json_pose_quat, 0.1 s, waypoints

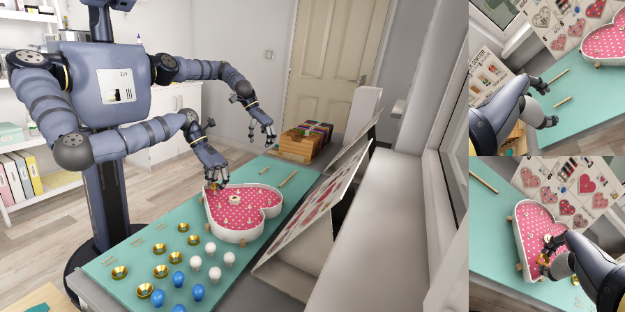R 509 96 79, 0 0 -100, 99 13 0, 24, tips 14 26 125, 23 65 125, 6 65 125, -10 43 56, -22 42 51. L 465 394 142, 0 0 -100, -99 -14 0, 56, tips 15 -11 124, 24 -82 126, 6 -82 125, -10 -40 66, -22 -39 59. Base. Camera 1021 -438 489, -59 71 -39, 76 65 6
{"right": {"position": [0.509, 0.096, 0.079], "rotation": [0.002, -0.658, -0.753, 0.000], "gripper": 0.024, "thumb": [0.014, 0.026, 0.125], "index": [0.023, 0.065, 0.125], "middle": [0.006, 0.065, 0.125], "ring": [-0.010, 0.043, 0.056], "little": [-0.022, 0.042, 0.051]}, "left": {"position": [0.465, 0.394, 0.142], "rotation": [0.001, 0.755, -0.656, 0.000], "gripper": 0.056, "thumb": [0.015, -0.011, 0.124], "index": [0.024, -0.082, 0.126], "middle": [0.006, -0.082, 0.125], "ring": [-0.010, -0.040, 0.066], "little": [-0.022, -0.039, 0.059]}, "base": [0.000, 0.000, 0.000]}

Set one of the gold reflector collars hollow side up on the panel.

{"right": {"position": [0.510, 0.096, 0.069], "rotation": [-0.001, -0.658, -0.753, 0.001], "gripper": 0.010, "thumb": [0.015, 0.037, 0.122], "index": [0.023, 0.059, 0.124], "middle": [0.006, 0.061, 0.124], "ring": [-0.010, 0.043, 0.055], "little": [-0.021, 0.041, 0.052]}, "left": {"rotation": [0.000, 0.758, -0.652, 0.001], "ring": [-0.010, -0.041, 0.066], "little": [-0.021, -0.039, 0.059]}}
